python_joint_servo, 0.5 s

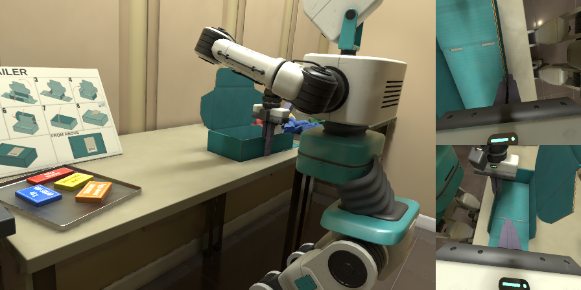R joints 102 80 -99 124 -55 63 -51, 361 -180 105, 3 67 -75, 100 -6 -1, 0. L joints 107 9 -105 114 -79 72 7, 310 -14 15, 0 0 -100, -100 7 0, 3. Torso joints 252. Base. Camera -286 968 334, 62 -74 -26, -75 -66 8
right.servo_j([1.785, 1.400, -1.725, 2.158, -0.962, 1.094, -0.884])
right.gripper.move(0.000)
left.servo_j([1.872, 0.158, -1.840, 1.998, -1.381, 1.254, 0.126])
left.gripper.move(0.003)
torso.move(0.252)
base.move(0.000, 0.000, 0.000)

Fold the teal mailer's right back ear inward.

right.servo_j([1.702, 1.302, -1.739, 1.945, -0.934, 1.113, -1.060])
left.servo_j([1.875, 0.188, -1.843, 1.996, -1.377, 1.260, 0.121])
left.gripper.move(0.000)
